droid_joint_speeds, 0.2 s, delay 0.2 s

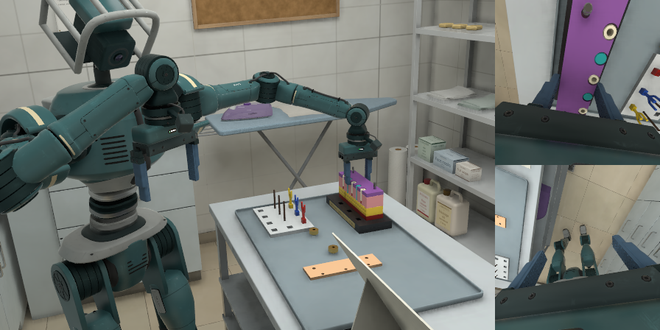R joints 96 34 -65 106 -76 115 -103, 396 -129 1229, 0 0 -100, 0 -100 0, 110. L joints 94 87 -112 68 97 -73 -55, 352 653 970, 0 0 -100, -57 -82 0, 57. Torso joints 492. Base. Camera 1110 -698 1573, -63 70 -33, 75 65 -6

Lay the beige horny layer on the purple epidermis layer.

[0.00, 0.00, 0.00, 0.00, 0.00, 0.00, 0.00, 0.00, 0.06, 0.04, 0.07, 0.04, -0.06, -0.11, 0.02, 0.39, 0.000, 0.000, 0.000, 0.00]
